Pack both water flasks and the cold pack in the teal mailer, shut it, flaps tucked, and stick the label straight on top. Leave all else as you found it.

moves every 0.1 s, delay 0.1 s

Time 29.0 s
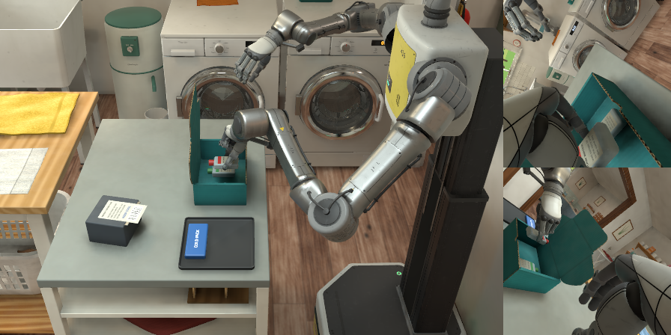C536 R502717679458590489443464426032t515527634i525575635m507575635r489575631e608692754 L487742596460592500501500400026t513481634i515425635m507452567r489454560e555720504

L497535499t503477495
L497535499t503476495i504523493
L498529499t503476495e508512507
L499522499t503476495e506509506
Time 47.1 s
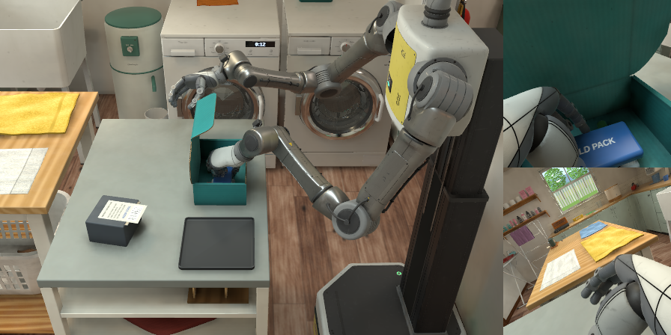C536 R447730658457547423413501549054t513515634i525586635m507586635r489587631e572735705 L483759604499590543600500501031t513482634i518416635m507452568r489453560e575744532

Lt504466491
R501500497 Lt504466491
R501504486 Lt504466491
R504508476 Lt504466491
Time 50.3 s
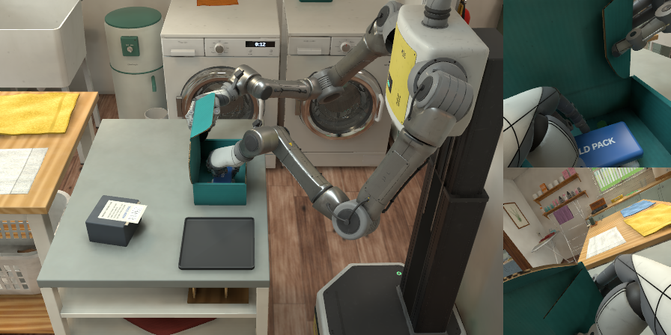C536 R464730624482547413402500520026t514521634i525563636m506564636r489573632e572736702 L483759604499590543600501501031t513482633i518416635m507452568r489453560e575745532

R499501497i500494500
R499502498t501509499i499496498m500497499r500499500
R500502499t502524495i498490495m500493497r500497499
R500503499t504536490i497485492m500489496r500495499
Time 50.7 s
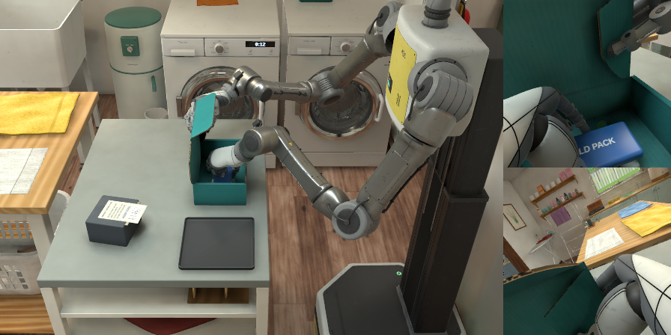C536 R463731623480547414403500522021t514524633i525558635m506564635r489573631e573738700 L483759604499590543600501501031t513482633i518416635m507452568r489453560e575745532

Rt502529491i497485493r500495499
Rt499515496i497485494m499493499
Rt500518494i496482493m499492498r500497500
Rt500522491i495481491m499491496r500497500
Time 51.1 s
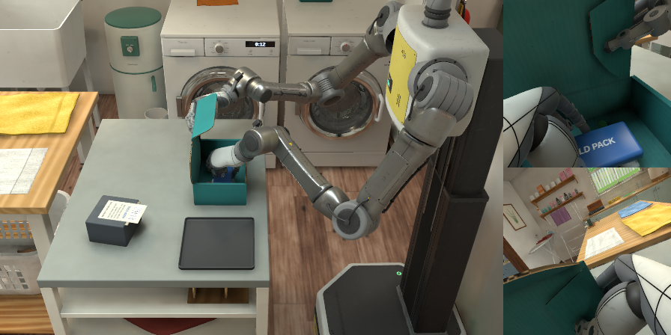C536 R463731623480547414403500522004t516536632i527554634m506558634r489568630e573738700 L483759604499590543600501501031t513482633i518416635m507452568r489453560e575744532

Rt501525490
Rt501529488i496478490m500489495r500497499 Lt505474495i502526494
Rt501528488r500497499 L501504499t502491499i500509499
Rt500528488 L501501499t500501500i500499500
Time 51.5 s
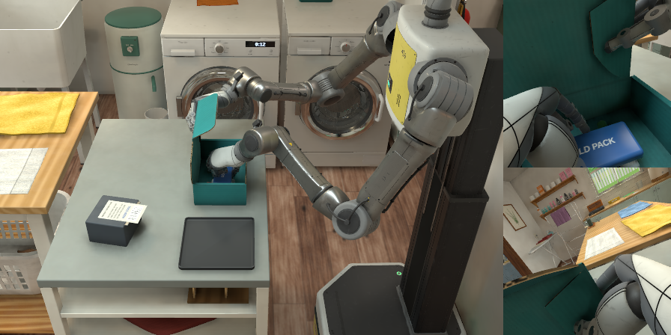C536 R463731623480547414403500522003t516536632i525554635m507557634r489564630e573738700 L483759604499590543600500501031t513482633i518416635m507452568r489453560e575744532

Rt500529488 L501497498
Rt500529488i494480490r500499500 L501489495t500501500
Rt500529488m498490495 L502474490i501500500
Rt500529488 L502462485t500502500i500498500e486490488
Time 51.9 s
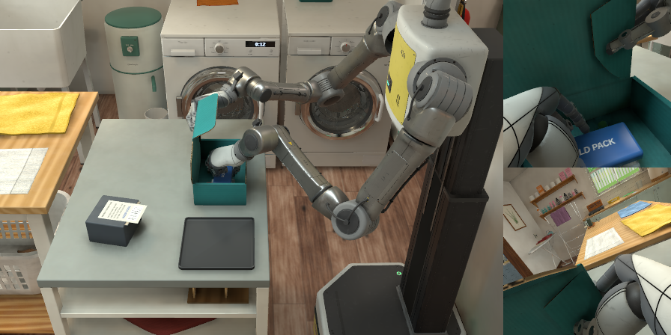C536 R463731623480547414403500523003t516535633i525553635m508556634r489562630e573738700 L483755603499590543600500501034t513484634i518415635m507452568r489453560e574744531

Rt500529488r500499500 L501461476503499500500t499507500i499493500m500501505r500502505
R501503499t500529488m499489494 L501465468507498500500t499509500i499490500m500501506r500503507
R501504499t499529488 L501473458512497501500t498510500i499489500m500500506r500503507
R501505499t499529488r500499500 L501481451516496501500t498510500i499489500m500500507r500501506
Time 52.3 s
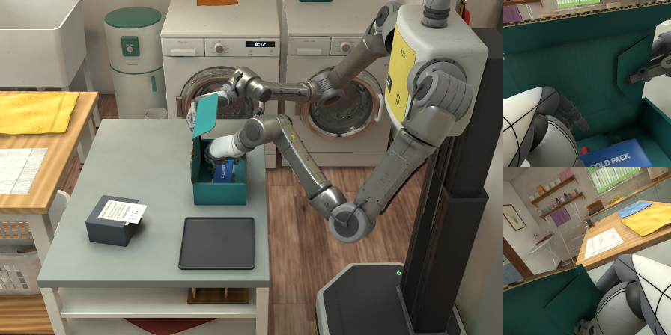C536 R463731623480546414403500522003t516535633i525553635m506556634r489561630e573738700 L484740592497587549600501504045t512491634i517406635m507453573r489456566e574742522

R501507498t499529488i495481490 L500485448519496501500t498509500i499491500m500500506
R501508499t499529488 L500486448519496501500i500495500m500501505r500500503
R501509499t498529488r500499500 L498487450518495501500i500499500
R501510499501501499500t498529488m500488494 L494489453517494501500
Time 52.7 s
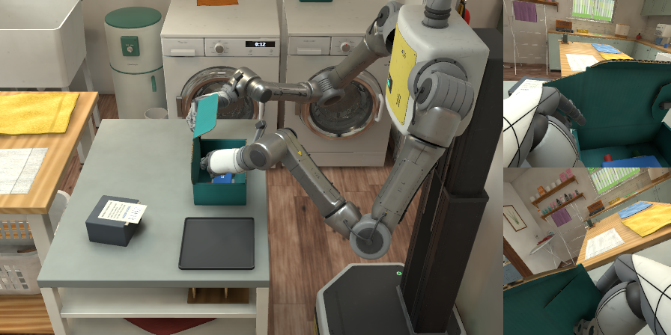C536 R463731623480546414403499522003t516535633i524553635m506556634r489561630e573738700 L484732571492571570599501510060t510501634i516396635m507453580r489456571e586743510

R500512499t503531487m500490496r500498500 L483491460514494501500
R500513499t503531487m500490495 L470494468511494501500
R500513499t503531487 L458497476509494502500
R500514499t503530487r500497499 L452500481507493502500
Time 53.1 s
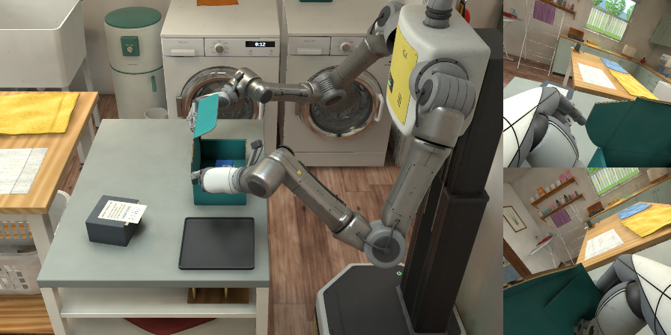C536 R463731623479546414403499523003t516535633i525553635m506556635r489561630e573738699 L475728555484555582598500519060t510501634i516396635m507453580r489456571e584741507

Rt503530487 L449500485506491501500
Rt503530487 L450500490505490501500
Rt503530487 L455502500503490501500
Rt503530487 L463503511501490501500
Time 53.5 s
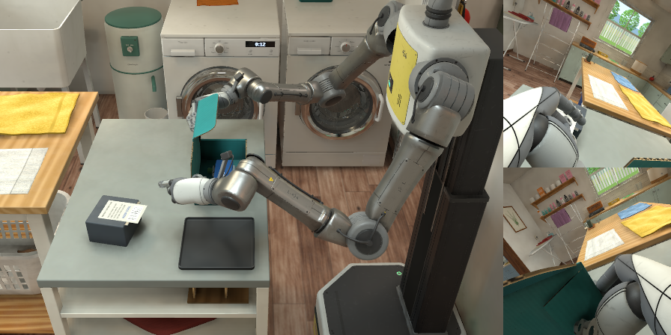C536 R463731623479546414403499523003t516536632i525553635m507556635r489561630e573738699 L453728549474547584595500530060t510501634i516396635m507453580r489456571e572737513

Rt503530487 L480503520
Rt503530487 L498502525499498500500
Rt503530487 L515501520499504500500
Rt503530487m499490495 L525501512499510500500
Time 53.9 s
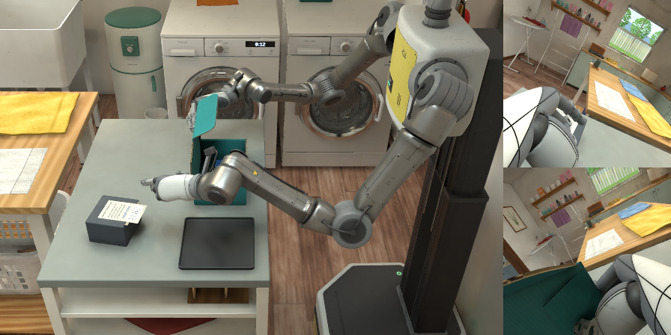C536 R463731623479546414403499523003t516536632i525553635m507556635r489561630e573738699 L447729557469546583594500535060t510501634i516396635m507453580r489456571e570739520

Rt503530487 L528501512500514500500
Rt503530487 L526501518500516500500
Rt503530487 L522500524500516500500t499504500
Rt503530487 L518500529500515500500
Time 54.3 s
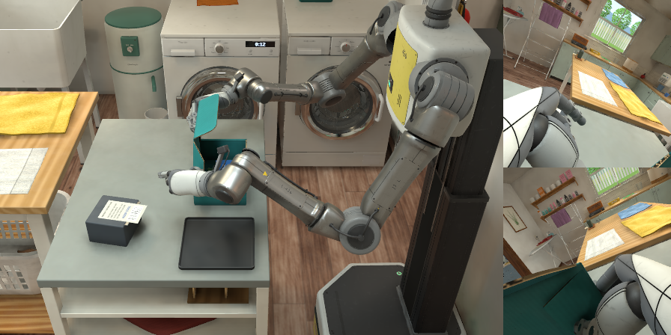C536 R463731623479546414403499523003t516536632i525553635m507556635r489561630e573738699 L459729563486547587599501516055t511497634i516396635m507453580r489456571e573739513

Rt503530487 L512499533500511499500t499507499
Rt503530487 L505500535500507499500t499506499
Rt503530487 L495500535500504500500
Rt503530487 L486500532
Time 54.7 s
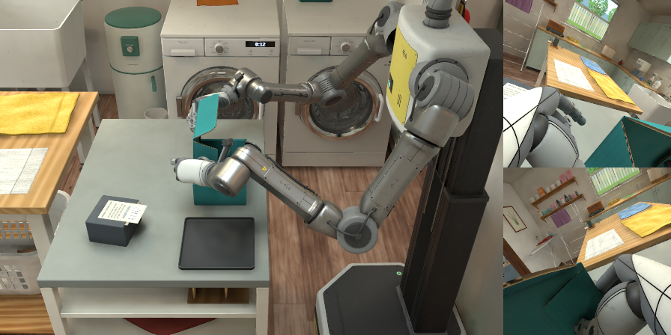C536 R463731623479546414403499523003t516536632i525553635m507556635r489561630e573738699 L463729577498547588600500502062t510504634i516396635m507453580r489456571e570738517

Rt503530487 L477500526
Rt503530487 L473500520t500499500
Rt503530487 L482501511t501497500
Rt503530487 L493501503t501495501
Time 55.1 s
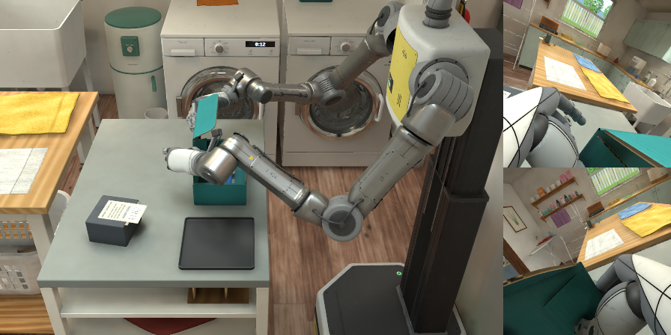C536 R463731623479546414403499523003t516536632i525554635m507557635r489561630e573738699 L454729588500547588600500500066t509507633i516396635m507453580r489456571e561734523

Rt503529487 L499500500t501494501
Rt503529488 Lt501494501
Rt503529488i495479490 L502500499t501493501
R502512499t503529488 L512500492
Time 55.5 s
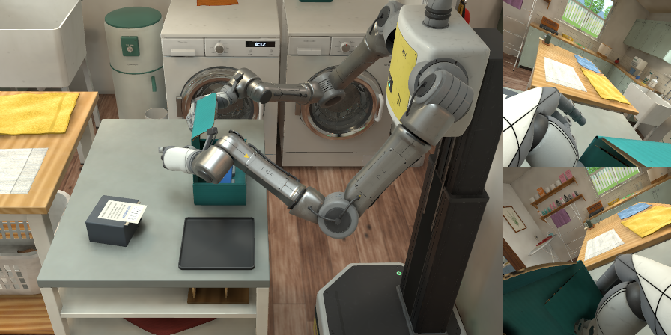C536 R463732623479546414403499523003t516537632i525554636m507557635r489561630e573738699 L454729588499547588600500501063t510504633i516396635m507453580r489456571e562734524

R502511499t502521493i496484493m499492496r500498499 L522501483t501494501
R502507499501499499500t501508498i499495498m500497499r500499500 L522500475
R502503499t500500499i499501500m500501500r500501500 L515500472
R501500499501498499500t500500499 L507500477t500499500
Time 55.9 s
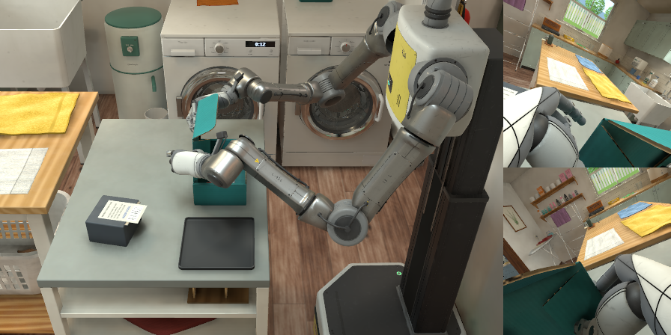C536 R463732623480546414402499522004t516535633i527554636m507557635r489561631e573738700 L461729580498547588600501502058t510499634i516396635m507453580r489456571e569738517

R502498501501497499500i499501500m500501500r500501500e495491511 L503500484t500501500
R504496503500496500500t500499500i500501500r500501500e496489514 L502499493t500503500
R506496504500496500500t500498500i500504500m500503500r500503500e497490513
R506496504500496500500t499494500i500511500m500509499r500507500e496490513
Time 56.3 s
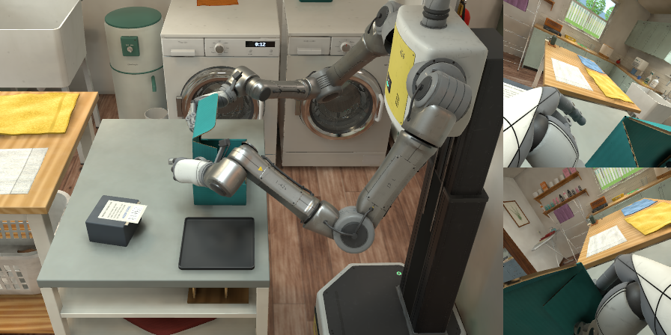C536 R464731624485547413402500518009t516533632i525557636m507560636r489563631e572734705 L462729575499547588600500501059t510500634i516396635m507453580r489456571e571737514

R505497504500495500500t498490501i501517498m500515499r500510500
R503497505500494500500t498486501i499520497m499517499r500511501
R503498506500494500500t497483501i499514499m499513500r500512501
R503498507500494500500t497483501i499510501m499509501r500512500
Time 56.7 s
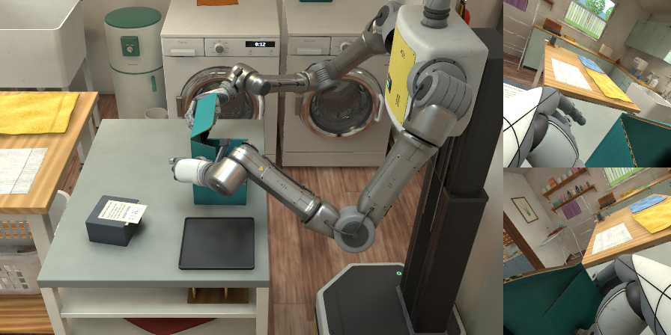C536 R466730626491547412400500510040t514520633i525576634m507576635r489574631e570729712 L462729575499547588600500501060t510501634i516396635m507453580r489456571e571737514

R503498510500494500500t497483500i500508502m500508501r500512500
R503497513500494499500t498490500i500507501m500508501r500509500
R501494514500495498500t500500499m500505500r500505500
R498486514501496493500t501506500
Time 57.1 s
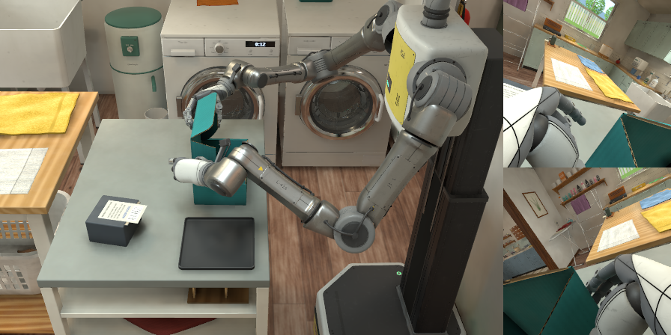C536 R467729630499547412400501501068t511502634i525587636m506587636r489588631e568721720 L462729575499547588600500501060t510501634i516396635m507453580r489456571e571737514

R496479513503497488500t501507500
R495473512504498485500t501505501
R494472510504498483500t501504500
R493475506503498482500
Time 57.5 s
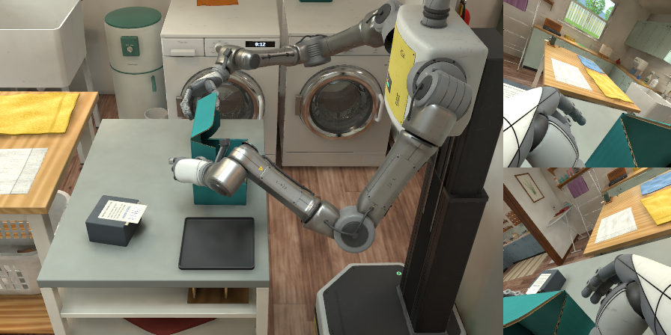C536 R465721636512549414402520498061t512510634i524588636m506588635r489589631e559707725 L462729575499547588600500501060t510501634i516396635m507453580r489456571e571737514

R493479503504498482500t500503500
R494481501504498483500
R494482499504498483500
R494483498504498482500
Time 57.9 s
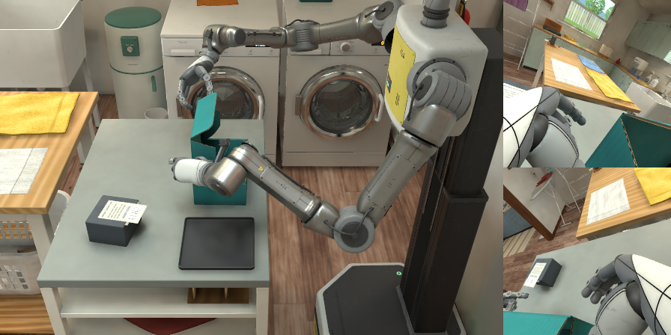C536 R462712637527548416411545497058t512513634i524588636m506588635r489589631e548694722 L462729575499547588600500501060t510501634i516396635m507453580r489456571e571737514

R493484496504498482500
R493488486504498483500
R494493474504498484500
R498498463504498488500
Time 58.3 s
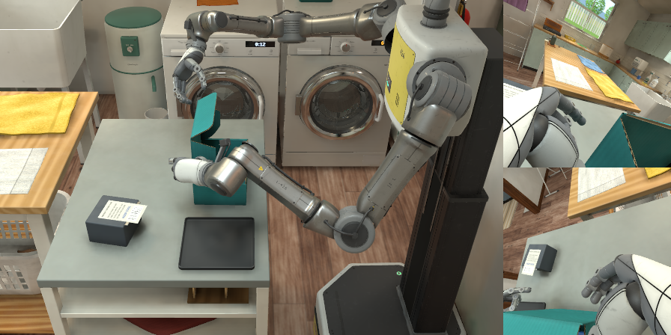C536 R460706633542543420426567497058t512513634i524588636m506588635r489589631e536685712 L462729575499547588600500501060t510501634i516396635m507453580r489456571e571737514

R502500455504498493500r500499500
R508500451504498500500
R511499453504498506500
R509499471
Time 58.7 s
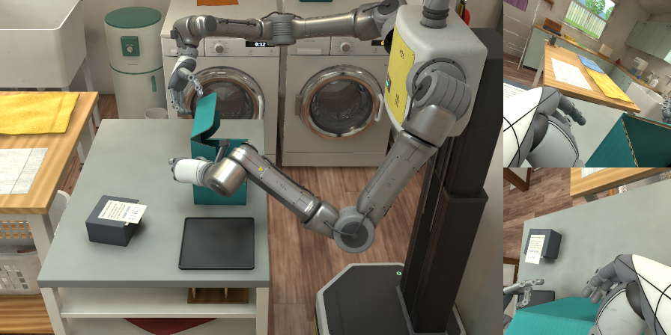C536 R461707614547544424431573499058t512513634i524588636m506588635r489588631e530684701 L462729575499547588600500501060t510501634i516396635m507453580r489456571e571737514

R505499490
R502499500499500501500
hold
hold
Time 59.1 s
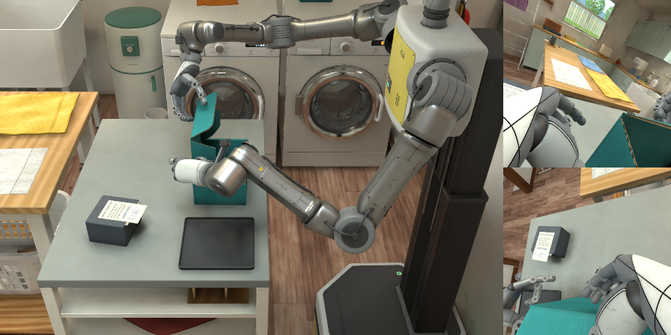C536 R463707609547546425429570499058t512513634i524588636m506588635r489588631e530685700 L462729575499547588600500501060t510501634i516396635m507453580r489456571e571737514

hold
hold
R502499501 L501499501
hold
hold
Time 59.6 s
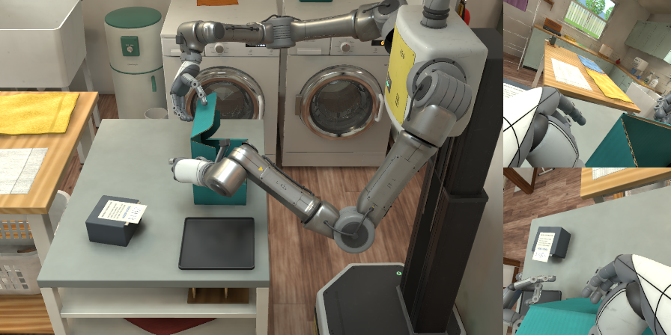C536 R463707610547546425429570499058t512513634i524588636m506588635r489588631e530685700 L462729575499547588600500501060t510501634i516396635m507453580r489456571e571737514

hold
R511500500503498506500t500499500i500502500m500501500r500502500e503499507 L504502500
R522502499506496512500e508500516 L507505500
R528503498506495514500m500501500e510504517 L510506501
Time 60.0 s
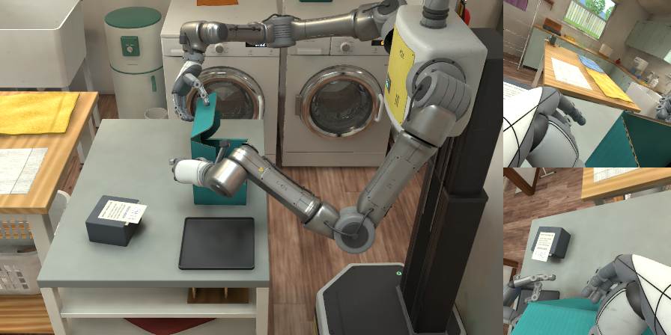C536 R467708610544554428423563500060t512513634i525589636m506588635r489590631e532685704 L463730575499547588600500501060t510501634i516396635m507453580r489456571e572738514

R528503498506495514500t500499500i500501500m500502500r500501500 L510507501
R527505498506496514500t500498500i500501500m500502500r500501500 L508508500
R525508498507496514500 L507509500
R525510498507496514500r499501500 L507510500
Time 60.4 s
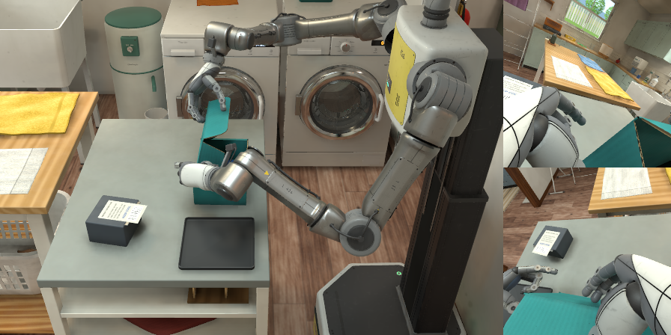C536 R477711609535569437411545500062t512512634i525590636m506590635r489592631e536688711 L467734575499547588600500501060t510501634i516396635m507453580r489456571e576740514

R525511498507496513500t500498500i500502500m500501500r499501500 L506509500
R524512498507497513500t500498500m500502500r499501500 L503507498499500500500
R521513498507498512500 L498504496497499500500i500502500
R516512498505498510500t500499500r499500501 L489496492493497500500t501496500i500505500
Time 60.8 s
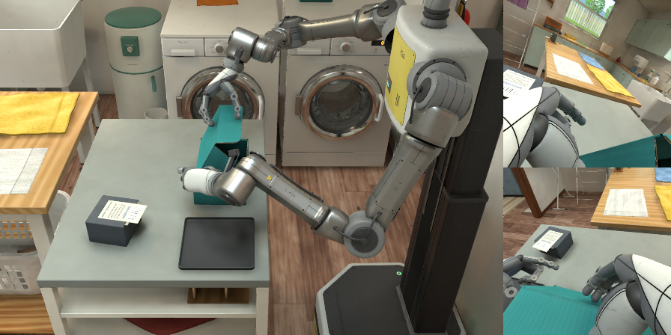C536 R486716609522581446403525500066t512510634i525592636m506592635r489594631e540692714 L467738574499549587600500502060t510501634i516397635m507453580r489456571e577741514

R512510499504499508500 L480489491488496500500t501493500i500508500
R509509499503499507500 L474488498485496499500t502490500i500510500
R508509499503499507500 L474491508484496499500t502490500i500511500
R508508500503500506500r499499500 L478496517485497499500t502490500i500511500
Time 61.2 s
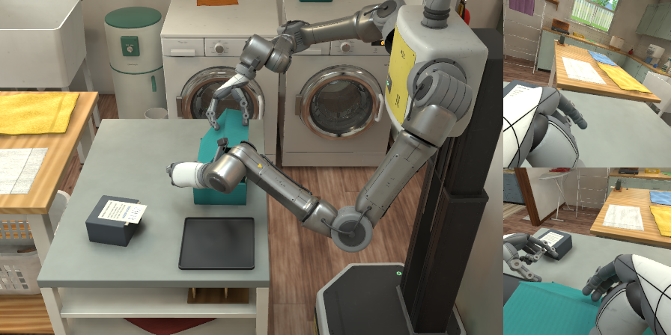C536 R490720609512586450401513499067t512509634i525592636m506592635r488594632e543696715 L457735573495565576600500507044t512491634i516408635m507453580r489456571e566734515

R508508500502500506500t500502500i500499500m500499500r500501500 L483500525487497500500t502490500i500510500
R507508500502500506500t500504500i500498500r500500499 L492505535492498500500t501491500i500505500
R506507500502500507500t500508500i500496500m500498500r500499500 L500509544496499500500t500498500i500504500
R505507499502500507500t500508500r500499500 L504511546t500499500
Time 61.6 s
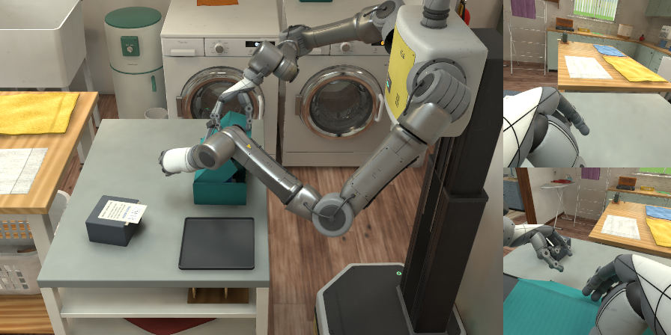C536 R492722609503588453400503499064t512511634i525590636m507592635r489595631e545700715 L452737586494574567600500509029t513481634i516417635m507453580r489456571e558732525

R505507499502500507500t500507500i500497500m500496500 L505511543t500499500e498503526
R504507499502500507500t500506500i500497500m500495500r500499500 L505512532t500501500i500501500e498500512
R504507499502500507500i500497500 L504513520t500496499i500505499m500500499r500500499e500500506
R504507499502500507500t500502500 L504513511t500498500i499500500m500499500r500501500e502502505
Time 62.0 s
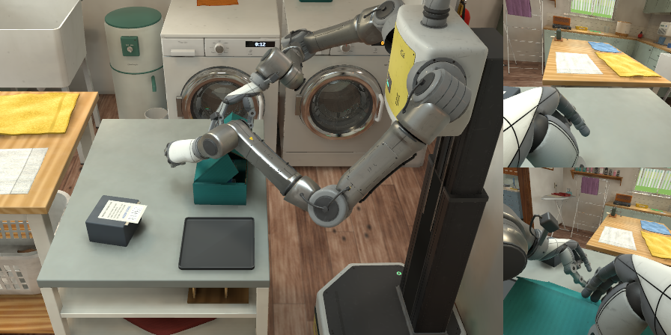C536 R494725609493589455400492498055t513517634i525586636m507589636r489594631e548704715 L453743601494575566600500510028t513481634i516420635m507453580r489456571e558733532

R504507499502501506500i500500499 L504511507i500499500e501501500
R503505499501501504500t500499500i500501500m500498500 L503507503m500500501r500500501e499499497
Ri500502500
Rt500500499i500499501m500497500
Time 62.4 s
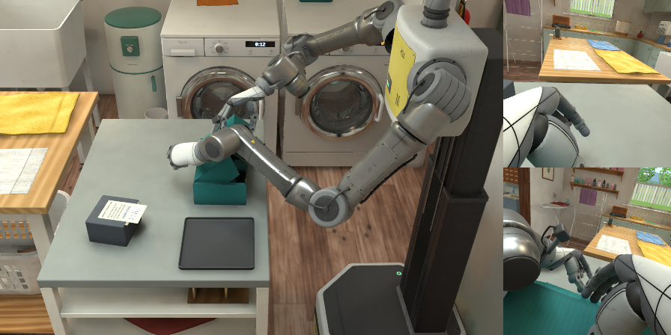C536 R494727609487589457401485499055t513516634i525586635m507588636r489594631e550707714 L454746603494574566600500510027t514480634i516419635m507453580r489457572e559734532

Ri500499500 L501499499
Rt500501500
hold
R501503499501500504500t500504500i500499499
R502506499501501511500t500504500i500498500m499498500
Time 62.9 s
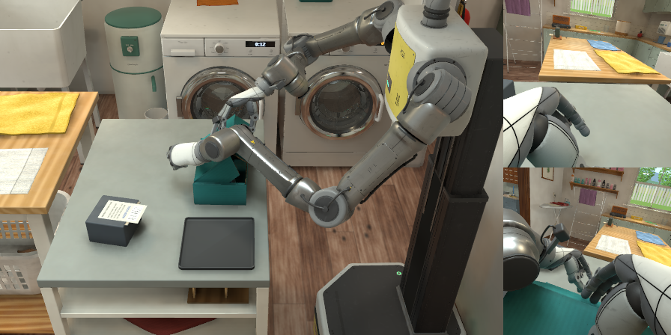C536 R494727609485589457401483499054t513515634i525585635m507587636r489594631e550708714 L454746603494574567600500510027t514480634i516419635m507453580r489457572e559734532

R504509499501501517500e516521498
R505510499502501519500t500503500m499498500
R503510499502501519500t500506499i500497499m500497499r500499500
R501509499501501519500t500505499
